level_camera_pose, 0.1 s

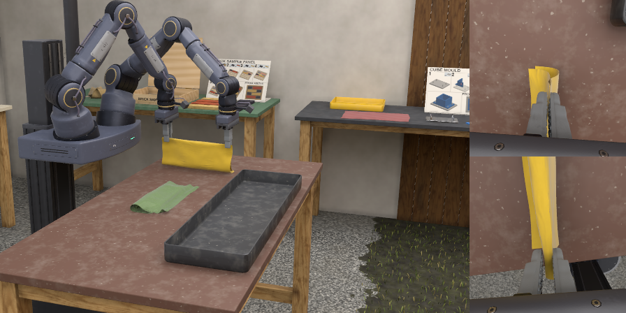R -259 505 2226, 2 100 6, -38 6 -92, 11. L -19 504 2127, 2 100 5, -37 6 -93, 2. Base. Camera 618, 0 25 97, 100 -1 0
R435626806502600506462506408011 L495626782502600505463506407002 B500500500

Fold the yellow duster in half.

R432634800507598517462519409005 L493634775507598518463519409000
